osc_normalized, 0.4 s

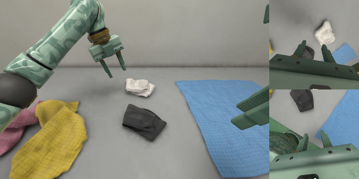R 398 -199 338, 18 20 -96, 71 -71 -2, 40. L 664 72 269, -1 -30 -95, 48 -84 26, 52. Base. Head 0 40. Camera 275 0 499, 76 0 -64, 0 -100 0

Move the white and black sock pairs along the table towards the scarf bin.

[0.000, 0.000, 0.000, 0.000, 0.000, 0.000, 0.27, 0.104, -0.097, -0.115, 0.007, -0.090, -0.299, 0.06, 0.000, 0.000, 0.000, 0.000, 0.000]
